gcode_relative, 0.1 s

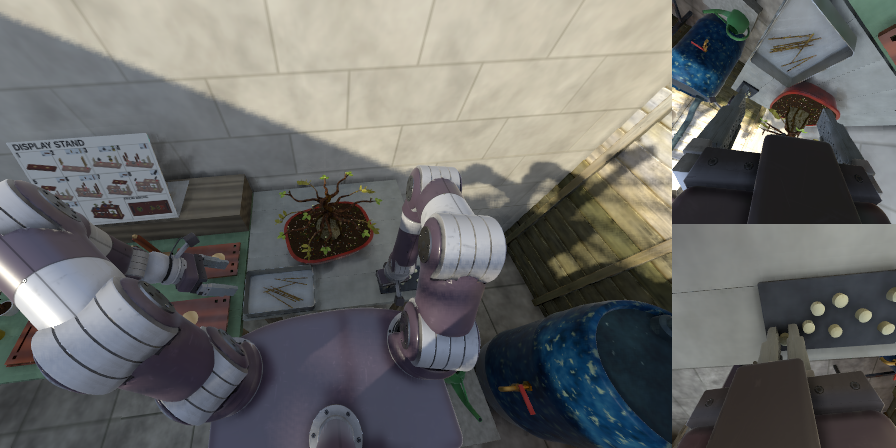R 289 -237 26, 8 1 -100, 7 -100 0, 13. L 311 255 226, 8 -64 -77, 89 39 -23, 94. Base. Camera 12 -10 881, 55 -8 -83, -15 -99 0

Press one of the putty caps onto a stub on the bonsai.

T1 G91 G1 X0.4 Y0.1 Z9.7 A0.0 B0.0 C0.0 S0.1
T2 G91 G1 X0.0 Y0.0 Z0.0 A0.0 B0.0 C0.0 S94.0
